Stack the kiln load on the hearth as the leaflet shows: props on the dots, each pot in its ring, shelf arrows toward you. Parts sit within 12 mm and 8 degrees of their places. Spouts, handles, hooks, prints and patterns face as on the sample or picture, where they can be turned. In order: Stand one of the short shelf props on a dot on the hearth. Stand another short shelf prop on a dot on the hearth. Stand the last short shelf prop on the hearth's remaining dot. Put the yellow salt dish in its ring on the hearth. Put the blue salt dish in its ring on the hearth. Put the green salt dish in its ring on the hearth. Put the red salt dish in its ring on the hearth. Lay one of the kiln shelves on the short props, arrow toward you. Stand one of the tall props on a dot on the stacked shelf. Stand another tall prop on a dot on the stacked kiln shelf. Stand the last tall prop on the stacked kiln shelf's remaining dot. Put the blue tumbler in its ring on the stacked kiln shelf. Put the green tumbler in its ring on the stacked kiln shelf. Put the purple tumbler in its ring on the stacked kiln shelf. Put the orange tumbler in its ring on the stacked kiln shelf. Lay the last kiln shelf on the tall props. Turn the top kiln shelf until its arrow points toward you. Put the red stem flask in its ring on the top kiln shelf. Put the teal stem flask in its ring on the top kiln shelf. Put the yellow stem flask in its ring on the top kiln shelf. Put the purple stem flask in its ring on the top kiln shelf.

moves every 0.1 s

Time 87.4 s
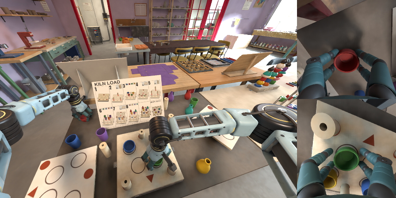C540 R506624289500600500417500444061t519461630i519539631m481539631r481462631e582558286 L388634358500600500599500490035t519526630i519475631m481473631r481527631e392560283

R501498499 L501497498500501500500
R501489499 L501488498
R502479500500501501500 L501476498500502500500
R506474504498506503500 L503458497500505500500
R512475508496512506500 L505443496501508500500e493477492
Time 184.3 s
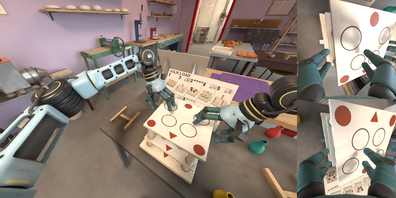C540 R553581300465590526426456551080t518451631i519548631m481549631r481451631e622543229 L513580330535590475574457448079t518548631i519452631m481452631r481548631e432547301

R539493504499495495500 L491477456504492506500
R553501505499493493500t500508500i500492500m500493500r500508500 L488484441505489508500t500492500i500507500m500507500r500492500
R563508506499492491500t500503500i500497500m500497500r500503500 L485491432505488510500t500488500i500512500m500512500r500488500
R567512506498491490500t500508500i500489500m500489500r500511500 L484496428505487511500t500498500i500501500m500501500r500498500
R569514507498490489500i500495500m500495500r500505500 L484501427505486511500t500495500i500507500m500508500r500492500e484479490
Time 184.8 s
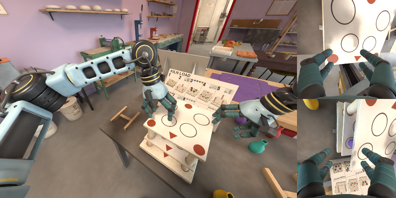C539 R573580302470593521418463545070t518457631i519543631m481544631r481457631e624550226 L509572308528595487585469457064t518539631i519459631m481459631r481540631e422540298

R569515507499490488500t500506500i500495500m500495500r500505500 L484504427504486512500m500505500r500496500e490476490
R569515507500490488500t500502500i500497500m500497500r500503500 L484509427504486512500t500494500i500508500m500508500r500492500
R569516506500490488500t500507500i500488499m500488499r500512499 L484515429503486512500t500489499i500516498m500516498r500484498
R569516507500490488500t500501500i500499500m500499500r500501500 L485524433502486512500t500496500i500505500m500505500r500495500
R570516507501490488500t500507499i500491499m500491499r500509499 L487533439502486512500t500502500i500497500m500497500r500504500
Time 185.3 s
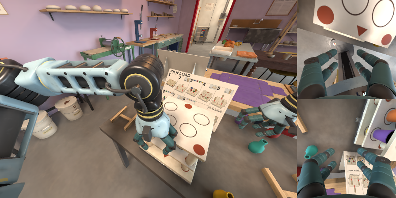C539 R601586305481597517409476533052t518465631i519533631m481534631r481467631e624554224 L503577281514599497595486474043t518531630i519471631m481471631r481528630e420531295

R569516507501490487500t500499500i500504500m500503500r500497500 L489543451501487511500
R569517507502490487500 L491549462501489510500
R569519506502490488500 L494546476501491508500r500502500
R568521507502490488500 L496537486500493506500
R565524506502491489500 L497523494
